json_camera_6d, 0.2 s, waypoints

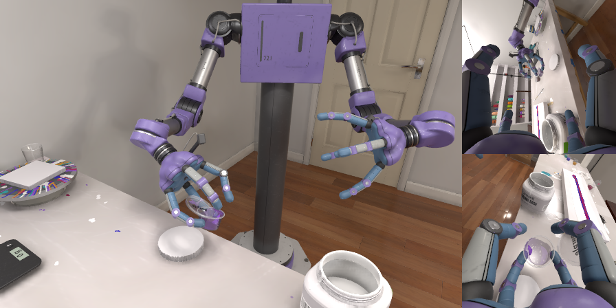R -43 138 780, 67 70 -24, -73 57 -38, 75, tips 0 -47 179, 47 0 179, 0 47 179, -48 0 179. L 281 3 840, -96 25 9, 11 6 99, 195, tips 0 110 179, 110 0 179, 0 -111 179, -110 0 179. Camera 637, 1 -90 -43
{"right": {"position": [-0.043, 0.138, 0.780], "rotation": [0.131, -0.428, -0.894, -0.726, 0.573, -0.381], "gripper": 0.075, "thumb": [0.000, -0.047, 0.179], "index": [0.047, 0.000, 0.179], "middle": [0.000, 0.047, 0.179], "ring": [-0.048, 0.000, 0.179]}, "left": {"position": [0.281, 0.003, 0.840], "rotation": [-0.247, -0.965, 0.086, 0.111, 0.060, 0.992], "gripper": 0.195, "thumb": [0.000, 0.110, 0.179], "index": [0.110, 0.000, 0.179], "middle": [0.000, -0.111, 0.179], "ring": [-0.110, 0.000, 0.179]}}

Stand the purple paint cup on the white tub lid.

{"right": {"position": [-0.085, 0.143, 0.813], "rotation": [0.063, -0.359, -0.931, -0.722, 0.627, -0.291], "gripper": 0.061, "thumb": [0.000, -0.047, 0.179], "index": [0.047, 0.000, 0.179], "middle": [-0.017, 0.025, 0.169], "ring": [-0.025, 0.016, 0.170]}, "left": {"position": [0.281, 0.003, 0.841], "rotation": [-0.247, -0.965, 0.086, 0.112, 0.060, 0.992], "gripper": 0.195, "thumb": [0.000, 0.110, 0.179], "index": [0.110, 0.000, 0.179], "middle": [0.000, -0.110, 0.179], "ring": [-0.110, 0.000, 0.179]}}
